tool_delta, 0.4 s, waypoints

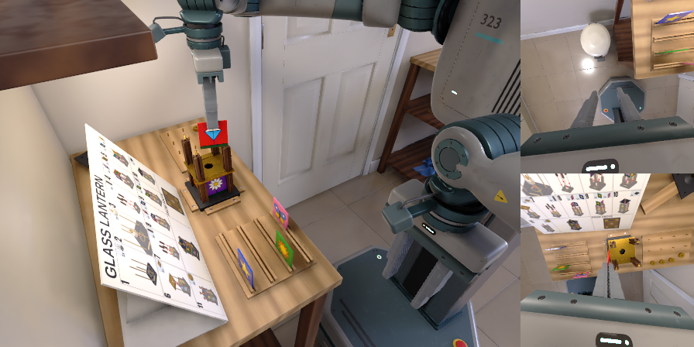R -108 364 587, -2 100 -1, -24 0 97, 2. L 224 451 250, 0 100 0, -50 0 86, 46. Base. Camera 630, 0 66 75, 100 1 0

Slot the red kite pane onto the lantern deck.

R508528505501501469498 L500500500 B500500500
